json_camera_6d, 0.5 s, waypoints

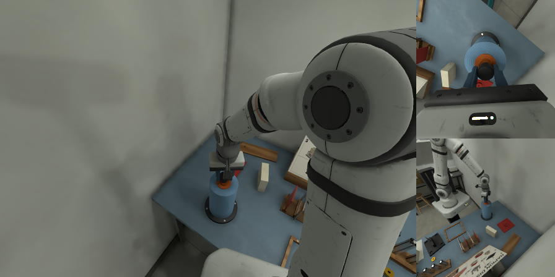R 59 142 677, 0 70 72, -100 3 -3, 35. Base. Camera 829, 0 -70 -71
{"arm": {"position": [0.059, 0.142, 0.677], "rotation": [0.045, 0.714, -0.698, -0.999, 0.031, -0.033], "gripper": 0.035}, "base": [0.000, 0.000, 0.000]}

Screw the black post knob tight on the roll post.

{"arm": {"position": [0.059, 0.143, 0.676], "rotation": [-0.856, 0.372, -0.359, -0.517, -0.612, 0.599], "gripper": 0.030}, "base": [0.000, 0.000, 0.000]}
